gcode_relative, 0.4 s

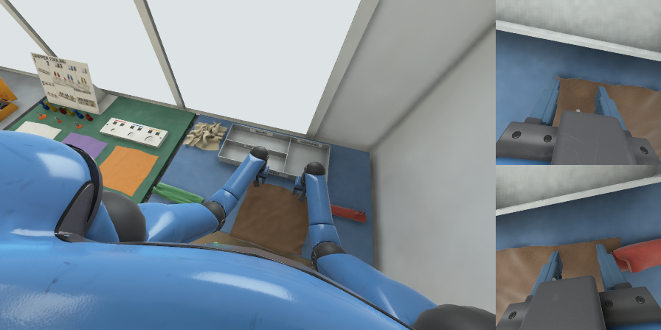R 506 -126 33, -1 0 -100, 1 -100 0, 54. L 516 99 36, 0 0 -100, 0 -100 0, 54. Base. Camera 94 20 896, 49 15 -86, 29 -96 0

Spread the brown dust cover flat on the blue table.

T1 G91 G1 X-1.7 Y2.8 Z-15.9
T2 G91 G1 X-3.4 Y-1.8 Z-16.3
